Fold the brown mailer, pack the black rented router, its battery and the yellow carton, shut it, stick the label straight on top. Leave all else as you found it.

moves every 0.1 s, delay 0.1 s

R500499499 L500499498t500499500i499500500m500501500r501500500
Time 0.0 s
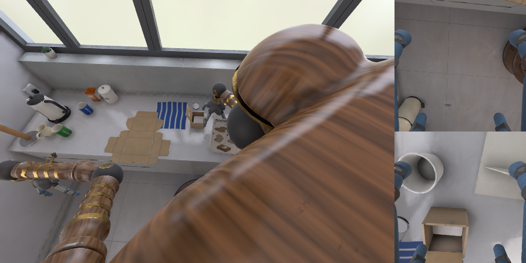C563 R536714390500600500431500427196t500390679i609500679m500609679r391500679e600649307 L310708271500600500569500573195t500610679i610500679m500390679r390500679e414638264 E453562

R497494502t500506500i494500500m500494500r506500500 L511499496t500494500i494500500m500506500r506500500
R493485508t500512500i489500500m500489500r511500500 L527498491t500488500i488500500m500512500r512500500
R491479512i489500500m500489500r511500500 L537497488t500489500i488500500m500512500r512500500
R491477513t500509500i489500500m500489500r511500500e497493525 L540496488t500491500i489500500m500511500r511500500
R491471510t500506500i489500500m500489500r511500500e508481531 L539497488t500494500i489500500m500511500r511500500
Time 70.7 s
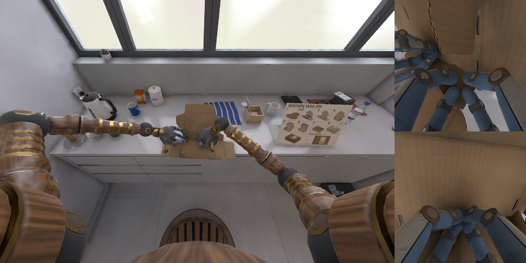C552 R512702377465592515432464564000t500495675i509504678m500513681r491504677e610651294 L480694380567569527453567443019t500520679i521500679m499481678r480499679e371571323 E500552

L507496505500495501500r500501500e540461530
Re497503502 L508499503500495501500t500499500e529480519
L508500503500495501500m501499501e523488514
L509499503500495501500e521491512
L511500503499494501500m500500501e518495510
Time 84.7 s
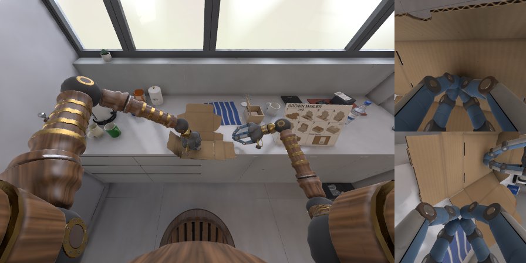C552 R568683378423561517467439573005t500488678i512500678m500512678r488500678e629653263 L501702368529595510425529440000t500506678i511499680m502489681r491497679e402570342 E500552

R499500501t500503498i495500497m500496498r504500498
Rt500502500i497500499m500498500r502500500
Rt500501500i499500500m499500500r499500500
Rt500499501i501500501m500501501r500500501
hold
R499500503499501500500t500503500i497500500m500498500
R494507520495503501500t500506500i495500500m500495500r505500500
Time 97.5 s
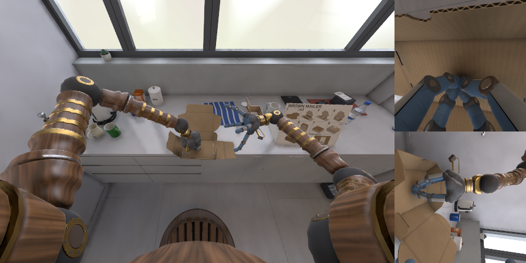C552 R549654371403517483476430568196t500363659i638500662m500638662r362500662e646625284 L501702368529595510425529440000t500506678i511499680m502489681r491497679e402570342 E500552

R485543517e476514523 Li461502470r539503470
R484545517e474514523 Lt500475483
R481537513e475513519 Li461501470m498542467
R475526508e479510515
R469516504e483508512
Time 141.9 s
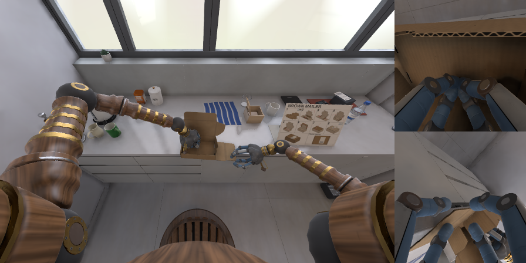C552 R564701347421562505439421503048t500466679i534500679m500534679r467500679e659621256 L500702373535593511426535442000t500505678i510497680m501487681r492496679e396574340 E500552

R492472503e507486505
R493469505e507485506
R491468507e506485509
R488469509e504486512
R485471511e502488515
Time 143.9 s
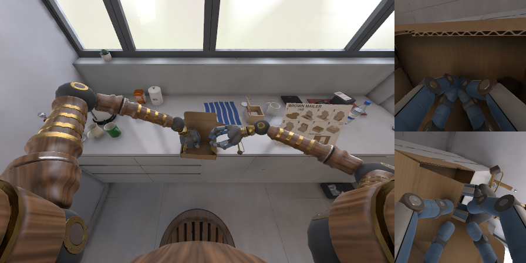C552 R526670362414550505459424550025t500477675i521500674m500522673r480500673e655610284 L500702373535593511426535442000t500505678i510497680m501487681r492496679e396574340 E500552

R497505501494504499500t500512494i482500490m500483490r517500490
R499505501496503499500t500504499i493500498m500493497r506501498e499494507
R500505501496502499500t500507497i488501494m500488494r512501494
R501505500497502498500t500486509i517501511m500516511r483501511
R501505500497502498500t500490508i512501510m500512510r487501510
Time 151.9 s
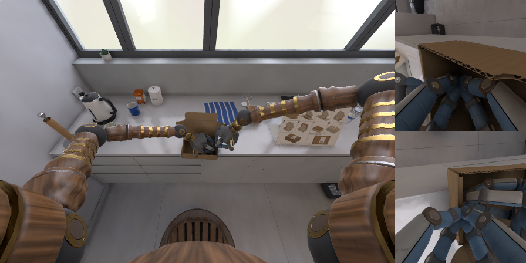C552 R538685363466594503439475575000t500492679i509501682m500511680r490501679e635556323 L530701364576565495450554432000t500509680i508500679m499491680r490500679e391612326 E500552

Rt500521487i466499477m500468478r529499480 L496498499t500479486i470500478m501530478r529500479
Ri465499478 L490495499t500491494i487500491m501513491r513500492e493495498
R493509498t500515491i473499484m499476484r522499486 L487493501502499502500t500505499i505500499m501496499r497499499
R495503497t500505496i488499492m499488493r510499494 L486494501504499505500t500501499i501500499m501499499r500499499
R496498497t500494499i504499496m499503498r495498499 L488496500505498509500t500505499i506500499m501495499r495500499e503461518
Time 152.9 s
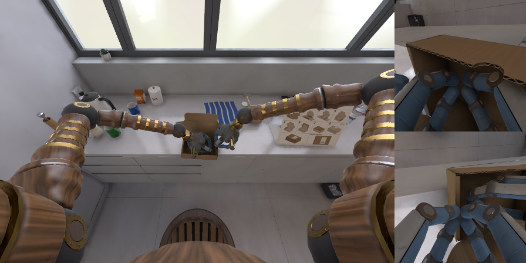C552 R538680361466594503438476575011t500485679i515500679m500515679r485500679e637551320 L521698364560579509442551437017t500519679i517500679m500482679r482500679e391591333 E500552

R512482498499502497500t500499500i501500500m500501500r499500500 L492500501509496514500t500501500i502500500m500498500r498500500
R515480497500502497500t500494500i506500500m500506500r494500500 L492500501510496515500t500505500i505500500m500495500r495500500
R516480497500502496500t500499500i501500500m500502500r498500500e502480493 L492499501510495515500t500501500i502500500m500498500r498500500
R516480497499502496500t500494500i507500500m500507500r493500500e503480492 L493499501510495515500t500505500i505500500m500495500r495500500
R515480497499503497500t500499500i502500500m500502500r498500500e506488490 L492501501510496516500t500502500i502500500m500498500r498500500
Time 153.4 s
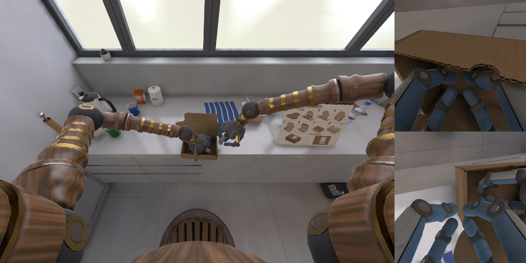C552 R546670361472596503440480578021t500480679i520500679m500520679r480500679e639540315 L516698366537589528434546441025t500522679i522500679m500478679r478500679e396594335 E500552

R515480498500503497500t500494500i507500500m500506500r493500500e509492488 L492501501510496516500t500505500i506500500m500495500r495500500
R515480499500503497500t500499500i501500500m500501500r499500500e510496488 L492501502510495515500t500502500i502500500m500498500r498500500
R516481500499504496500t500493500i507500500m500507500r493500500e509496489 L491501504510496515500t500506500i506500500m500494500r494500500
R517483501499505496500t500499500i501500500m500502500r499500500e509498489 L490502508509496514500t500502500i502500500m500498500r498500500
R516483503499506497500t500493500i507500500m500507500r493500500e507497490 L491503513506497510500t500505500i505500500m500495500r495500500
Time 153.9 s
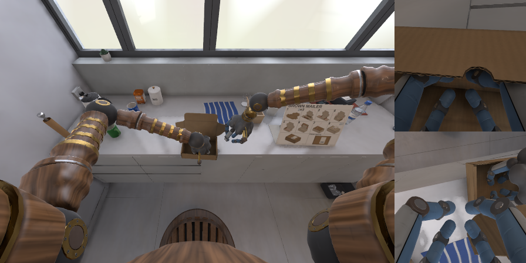C552 R555659361478598504445484582033t500473679i526500679m500526679r474500679e645535307 L511698369510588546427538443036t500528679i527500679m500473678r472500678e411592341 E500552

R516483504499506497500t500499500i502500500m500502500r498500500 L494503518
R517484506499507497500t500493500i507500500m500507500r493500500e506497492 L496502521
R517485508499508498500t500499499i502500500m500502500r498500500e510507491 L498502522
R519486509499510498500t500494500i507500500m500507500r493500500e508506492 L501501524
R519487511499511498500t500499500i502500500m500502500r498500500e503498495 L502501526r498499501
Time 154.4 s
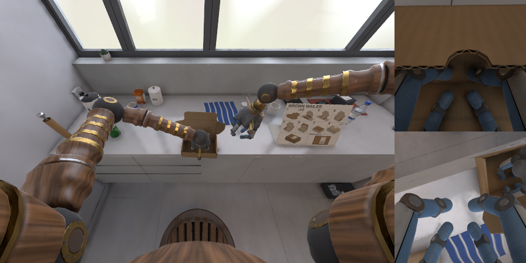C552 R566651365483598505456488589045t500468679i532500679m500532679r468500679e650534301 L509699380503587549426535443041t500530678i531500678m500469678r470501678e414591342 E500552

R519488513498512498500t500493500i507500500m500507500r493500500e499494498 L501501528t500503501
R519488516498513498500t500498500i502500500m500502500r498500500e501501499 L500501527t500504502m500499501
R519489517499513498500t500493500i507500500m500507500r493500500e502505499 L500501522
R520490517499513498500t500492500i508500500m500508500r492500500 L499501516r498498501
R513493511499510499500i508500500 L499501508t500505502m500499500r498498501
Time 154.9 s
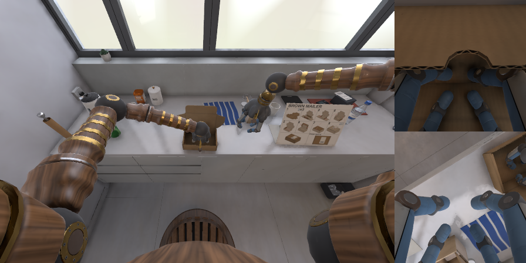C552 R577644373488599505478492597058t500461679i539500679m500539679r461500679e650532299 L509699394503587549426535443042t500530678i531499678m500468679r469501679e416589343 E500552

R504496504 L499501503t500505503r497498501
Lt500506503
hold
Rr499500500
Lt500507503
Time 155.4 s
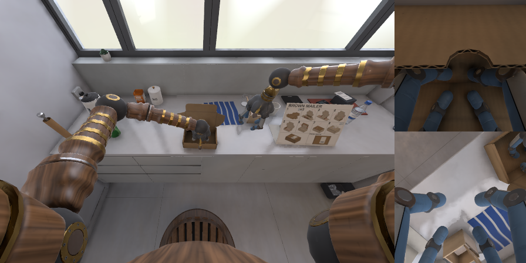C552 R580643375489599505484493599070t500455679i545500679m500545679r455500679e650531299 L509699396503587549426535443042t500530678i531500678m500468679r469500679e417589343 E500552

R498500499
hold
Lt500508503r497498501
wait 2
R508495507499506499500t500497500i503500500m500503500r497500500 L498492492t500509503m499499500
R517491515499513498500 L498482486i501500500r496498501e495489501
R520489518499515499500t500495500i505500500m500506500r495500500 L497474485498501497500t500501500r499500500e487482500
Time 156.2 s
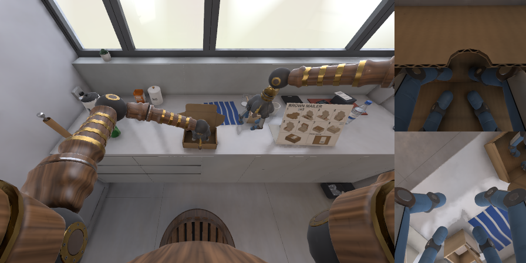C552 R583641378490599505494494600074t500453679i547500679m500547679r453500679e650530298 L509695393503587550426535443051t500538681i531500678m500468679r466499680e415587343 E500552

R520489518499515499500t500498500i503500500m500503500r498500500e502512504 L495470485494501495500t500497498i502500500m500499500r500501499
R521489518498515498500t500495500i505500500m500506500r495500500e503517505 L491468490490502492500t500495498
R521490518498515498500t500497500i503500500m500503500r497500500e498508507 L489469494488503489500t500498498i503500500m501498500r499501499
R520490518499514498500t500494500i506500500m500506500r494500500e494499508 L483468495486503488500
R519490518499514498500t500498500i502500500m500502500r497500500e492498510 L476469491486503489500t500502499i503500500m500497500r498501500
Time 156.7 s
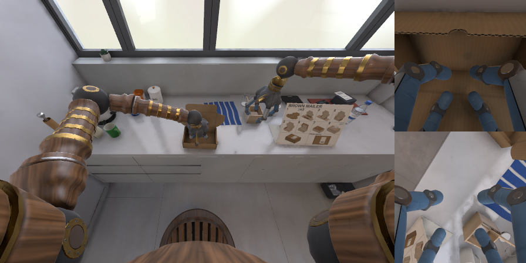C552 R594637388493600504520497598085t500448679i552500679m500552679r448500679e650533300 L506681388516592536428536440049t500534679i534500678m500466679r466500679e397576339 E500552

R520489518499515498500t500494500i506500500m500506500r494500500e492499510 L467477486489502494500t500502500m500497500r498500500
R521489518499515498500t500498500i502500500m500502500r497500500e492501511 L458486480491501499500t500503500i503500500m500497500r497500500
R521489518499515498500t500493500i507500500m500507500r493500500e491501512 L454492478493500502500m500497500r497500500
R520489519499515498500t500498500i503500500m500502500r498500500e490501513 L453495477495499504500t500503500i503500500m500497500r497500500
R520490518499515498500t500493500i507500500m500507500r493500500e489502515 L452497477495499504500i503500500r497500500
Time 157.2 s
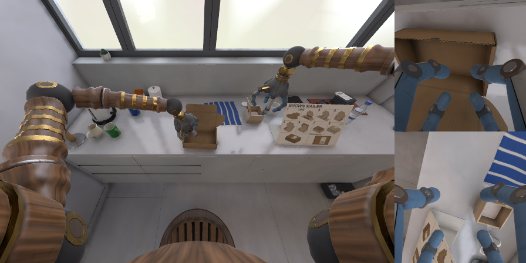C552 R608631400497600502549499587100t500440679i559500679m500559679r440500679e646532304 L483672377521596519429528435057t500538679i538500678m500462679r462500679e378566328 E500552

R521490518499514498500t500498500i503500500m500503500r498500500e489503515 L451497477495499504500t500503500i503500500m500497500r497500500
R520489518499514498500t500493500i507500500m500507500r493500500e488504516 L452497477495499505500i503500500r497500500
R519490517499514499500e488504516 L452497477495499505500t500503500i503500500m500497500r497500500
R512494510499508499500e491505512 L452497477495499505500i503500500m500497500r497500500
L452497477495499505500t500503500i503500500m500497500r497500500
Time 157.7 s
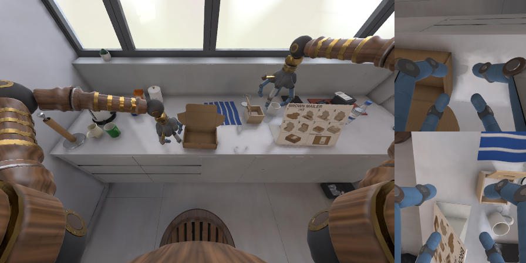C552 R618627409499600500568501573113t500434679i566500679m500566679r434500679e642533309 L460670366514598513429519432063t500542679i541500679m500459679r458500679e363558315 E500552

R499499498501500499500m500501500 L453497476495499505500t500503500i503500500m500497500
L452496477495499505500t500503500i503500500m500497500r497500500
L452496477495499505500m500497500e482484475
L453497478495499505500t500503500i503500500m500497500r497500500e486483477
L454497478495499505500r497500500e486485476
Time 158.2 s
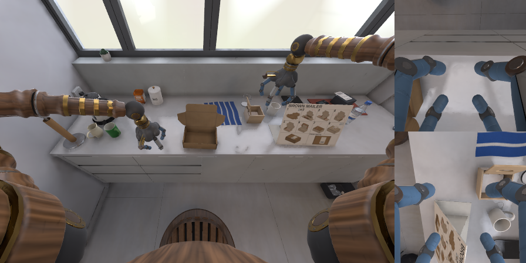C552 R618626409500600500568500573114t500433679i567500679m500567679r433500679e642533309 L434669354505600505429507430071t500545679i545500679m500454679r455500679e351550299 E500552

L457497479496499504500m500498500e487487476
L473498486497499503500
hold
hold
L501499500
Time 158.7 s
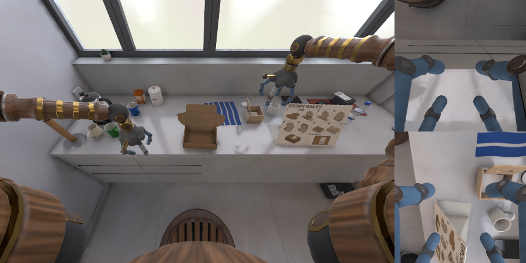C552 R618627409500600500568500573114t500433679i567500679m500567679r433500679e642533310 L419668347500600500430500429076t500548679i547500679m500452679r452500679e347546292 E500552

R500499499
hold
R500497498
L499499498
hold
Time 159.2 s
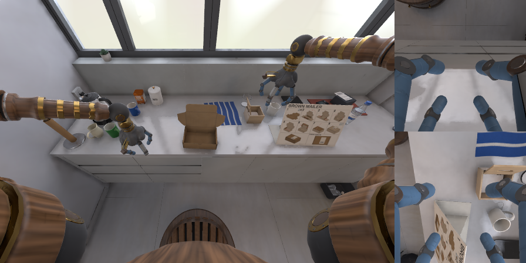C552 R618626409500600500568500573114t500433679i567500679m500567679r433500679e642532309 L419668347500600499430499429076t500548679i547500679m500452679r452500679e347545292 E500552

R500499498 L500499499
hold
hold
R500499499 B500499500
B500496501
B500492502
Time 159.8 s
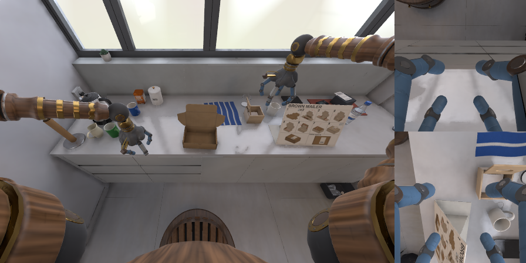C552 R619626409500600500568500573114t500433679i567500679m500567679r433500679e643532309 L419668346500600499430499429076t500548679i547500679m500452679r452500679e347545292 E500552

B500487502
B501483503
B501479504
B501475505
B501470506
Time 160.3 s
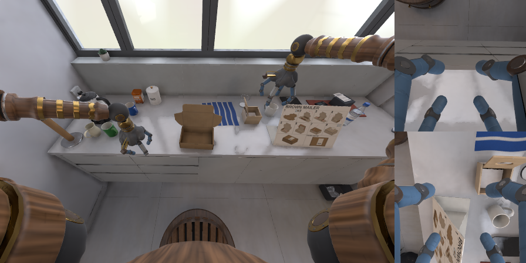C552 R618626409500600500568500573114t500433679i567500679m500567679r433500679e641532309 L419668347500600499430499429076t500548679i547500679m500452679r452500679e346545292 E500552

B501466507
B501463507
B501460508
B501456509
B502452510
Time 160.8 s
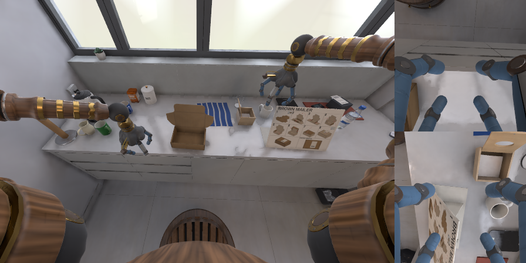C552 R618626409500600500568500573114t500433679i567500679m500567679r433500679e643532309 L419668347500600499430499429076t500548679i547500679m500452679r452500679e348545292 E500552

B502449510
B502447510
B502444511
B502441512
B502439512
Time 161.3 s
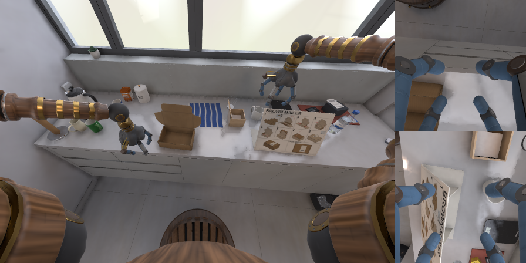C552 R618626409500600500568500573114t500433679i567500679m500567679r433500679e643532309 L419668347500600499430499429076t500548679i547500679m500452679r452500679e347545292 E500552

B502437512
B503435513
B503433513
B503432513
B502431514
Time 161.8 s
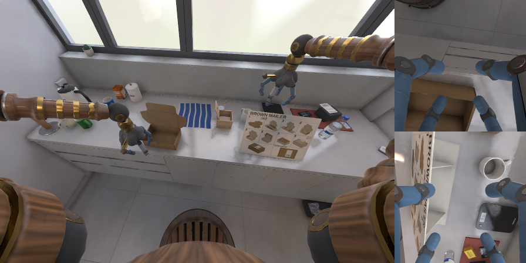C552 R618626409500600500568500573114t500433679i567500679m500567679r433500679e639532309 L419668347500600499430499429076t500548679i547500679m500452679r452500679e344545293 E500552

B502430514
B503430514
B503430514
B503430514
B503430514
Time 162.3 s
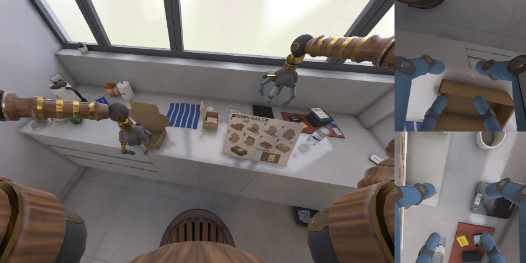C552 R618626409500600500568500573114t500433679i567500679m500567679r433500679e642532310 L419668347500600500430499429076t500548679i547500679m500452679r452500679e347545292 E500552

B503430514
B502431513
B502432513
B502434513
B503436513
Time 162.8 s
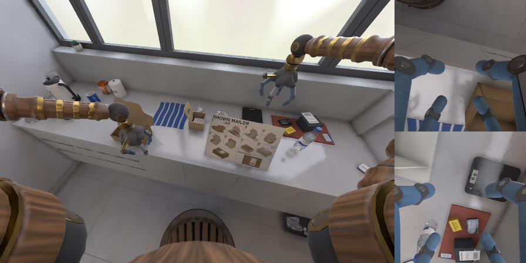C552 R618626409500600500568500573114t500433679i567500679m500567679r433500679e642532309 L419668347499600500430499429076t500548679i547500679m500452679r452500679e347545292 E500552

B503437513
B502439512
B502442511
B502445511
B502447511
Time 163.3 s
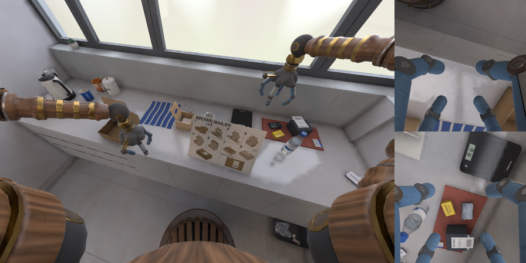C552 R618626409500600500568500573114t500433679i567500679m500567679r433500679e642532309 L419668346499600500430499429076t500548679i547500679m500452679r452500679e347545292 E500552

B502450510
B502453509
B501457508
B501460508
B501464507
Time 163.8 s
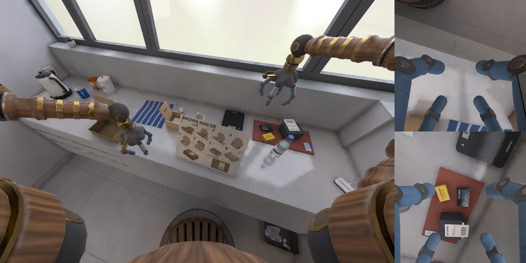C552 R618627409500600500568500573114t500433679i567500679m500567679r433500679e642532309 L419668346499600499430499429076t500548679i547500679m500452679r452500679e347545292 E500552

B501467507
B501471506
B501476505
B500480504
B500484503
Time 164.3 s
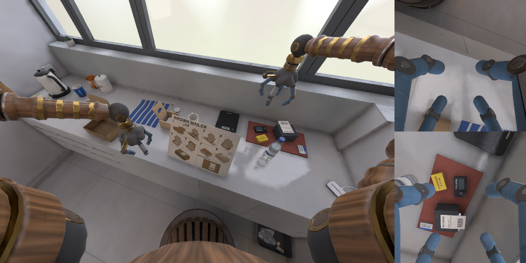C552 R618627409500600500568500573114t500433679i567500679m500567679r433500679e642532309 L419668346499600499430499429076t500548679i547500679m500452679r452500679e346545292 E500552

B500488502
B500493501
hold
hold
hold
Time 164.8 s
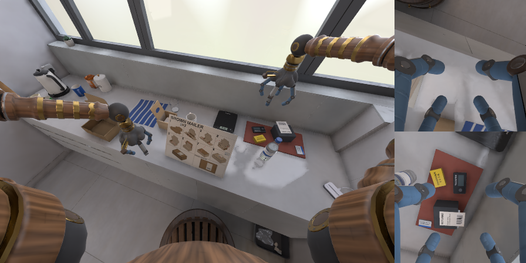C552 R618626409500600500568500573114t500433679i567500679m500567679r433500679e642532309 L419668346499600499430499429076t500548679i547500679m500452679r452500679e347545292 E500552

hold
hold
hold
R503517499
R505534499
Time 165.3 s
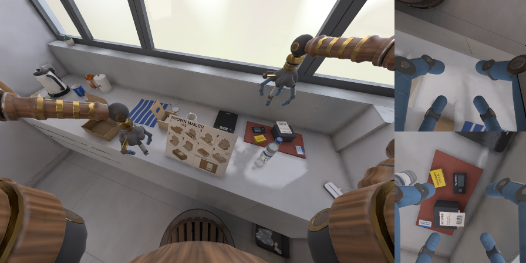C552 R619631409500600500568500573114t500433679i567500679m500567679r433500679e643534310 L419668347500600500430499429076t500548679i547500679m500452679r452500679e347545292 E500552

R506542499e501525508
R505540499500501500500e500523507
R505540498e499523508
R505539498
R506539498
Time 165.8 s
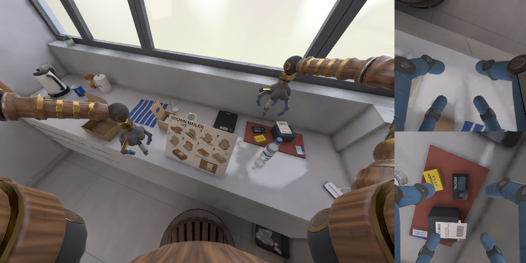C552 R622652409500600499569501572114t500433679i567500679m500567679r433500679e644547313 L419668346500600499430499429076t500548679i547500679m500452679r452500679e347545292 E500552

R506540498501501500500
R506540498e497526508
R505537499
R503521499
R500506498
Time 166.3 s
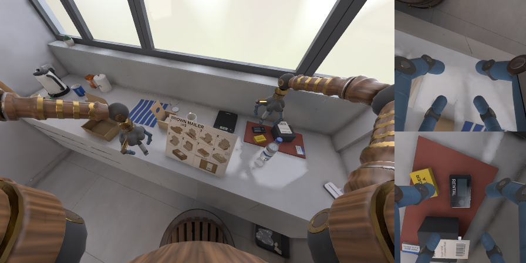C552 R625672409500600500570501572114t500433679i567500679m500567679r433500679e644559314 L419668346499600499430499429076t500548679i547500679m500452679r452500679e347545291 E500552

hold
hold
R500516499
R501534499e493524508
R500541499e491527509
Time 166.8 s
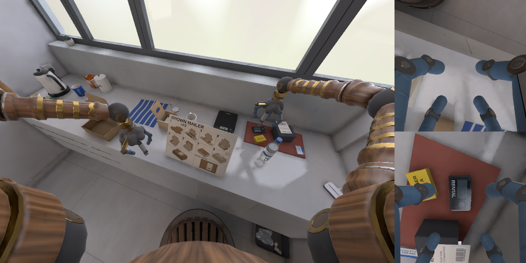C552 R625681409500600500570500572114t500433679i567500679m500567679r433500679e643564316 L419668347500600500430499429076t500548679i547500679m500452679r452500679e347545292 E500552

R500537499
R500529498
R500521498
R499516498
R500515499
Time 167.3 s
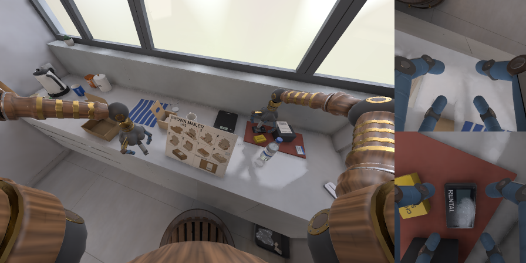C552 R625695409500600500570500572114t500433679i567500679m500567679r433500679e641574318 L419667346500600500430499429076t500548679i547500679m500452679r452500679e347545292 E500552

R500514499e492510506
R500514499e492511506
R500507500
hold
R500498498
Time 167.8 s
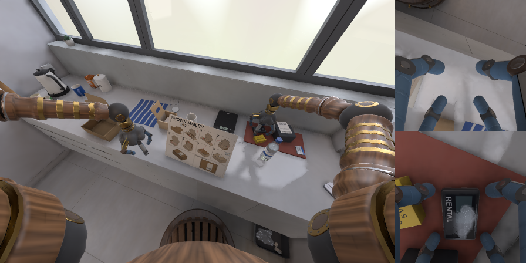C552 R625700409500600500570500572114t500433679i567500679m500567679r433500679e639578318 L419668346500600499430499429076t500548679i547500679m500452679r452500679e347545291 E500552

Rt500503500i497500500m500497500r503500500
Rt500508500i492500500m500492500r508500500
Rt500512500i488500500m500488500r512500500
Rt500512500i488500500m500488500r512500500
Rt500512500i488500500m500488500r512500500
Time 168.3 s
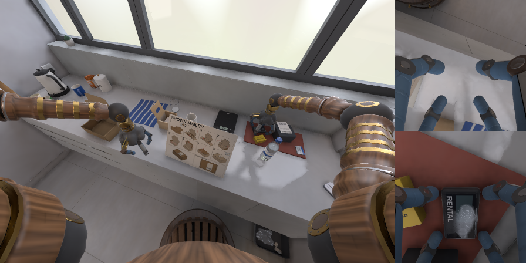C552 R625700409500600500570500572093t500444679i557500679m500557679r443500679e639578318 L419668346500600499430499429076t500548679i547500679m500452679r452500679e347545292 E500552

Rt500512500i488500500m500488500r512500500
Rt500504499i493499499m500494499r506500499
Rt500513495i479498493m499480493r520501493
Rt500523490i466497485m498466486r533502486
Rt500526489i462497483m497464484r536503484
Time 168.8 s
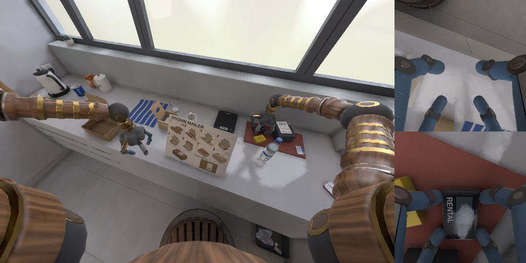C552 R625700409500600500570500572078t500451678i551504678m504548677r452495677e639578318 L419668346500600499430499429076t500548679i547500679m500452679r452500679e347545292 E500552

Ri464493485m494468487r532507487
Rt500521492i466487486m490472489r527513489
Ri468482486r524518490
Ri470479487m487474489r524520490
Ri470477487r524521490
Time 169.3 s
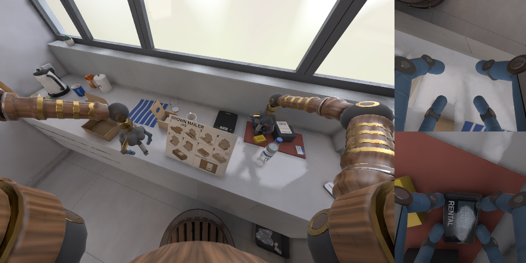C552 R625700409500600500570500572070t500454677i546511676m507544676r458490675e639578318 L419668346500600499430499429076t500548679i547500679m500452679r452500679e347545292 E500552

R500495499i470476486m486474489r524523489
R500489499i470474486m485474489r525524489
R500476499i469473486r525525489
R500463499i469471485m484474488r525527488e504478498
R499453499m483474489r525528488e504470498
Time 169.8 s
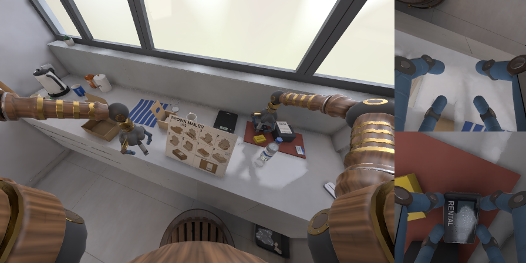C552 R625688409500600501570500572070t500454677i547509677m508544676r458491675e642571317 L419668346500600499430499429076t500548679i547500679m500452679r452500679e347545291 E500552

R499450499i469472485m481474489e503471498
R500449499e503473496
R500448500t501520492m480473488e502474496
R499449499e500475498
R500448499t501520492m479473488e499473497
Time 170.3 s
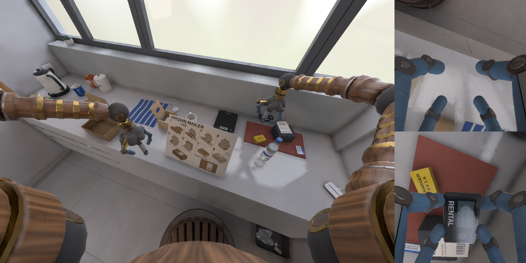C552 R625663409500600501570499572070t500454677i547510677m508544676r458491675e645553313 L419668346500600499430499429076t500548679i547500679m500452679r452500679e347545292 E500552

R500448499e498475497
R498448498t501520492m477473487r526527487e497475497
R494451494e497473495
R488454489
R476466479t501520492m475473487
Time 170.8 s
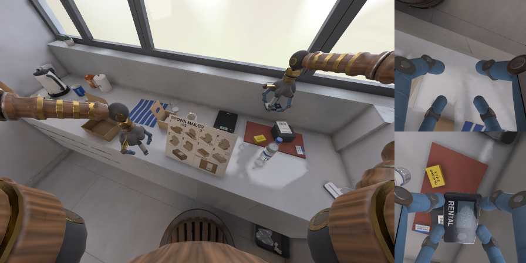C552 R622636406500600501570499572070t500454677i546510677m507544676r457491675e646537307 L419668346500600499430499429076t500548679i547500679m500452679r452500679e347545292 E500552

R465479470
R460488466e505492490
R458491466e506499492
R458493466t501520492i470472486m474473487e508507493
R459493466t501520492e504503496
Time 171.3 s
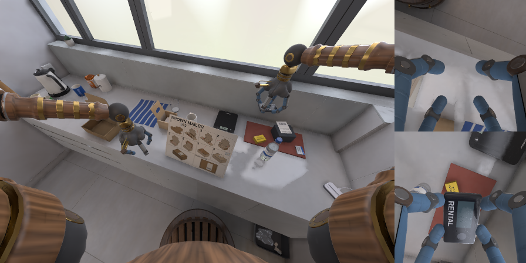C552 R601629389501600501570499572070t500454677i546510677m507544676r457491675e650531300 L419668347500600499430499429076t500548679i547500679m500452679r452500679e347545292 E500552

R459494465t501520492e504507498
R460493467t501520492e504510500
R476496480t501520492e501508503
R492498493t502520492e499507505
Rt502520492e499505504
